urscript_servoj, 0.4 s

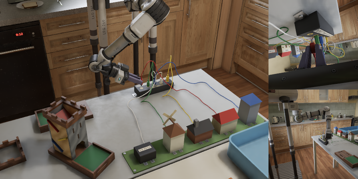R joints 4 105 130 117 86 110 -8, 560 -117 78, 29 84 -47, -95 32 0, 12. Torso joints 677. Base. Camera 1677 -572 843, -77 30 -56, 37 93 -2
servoj([0.0739, 1.8250, 2.2714, 2.0501, 1.5032, 1.9139, -0.1314])
rq_move(227)
set_torso([0.677])
set_base([0.000, 0.000, 0.0000])

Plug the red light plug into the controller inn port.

servoj([0.0778, 1.8024, 2.2887, 2.0380, 1.5283, 1.8993, -0.1252])
rq_move(255)
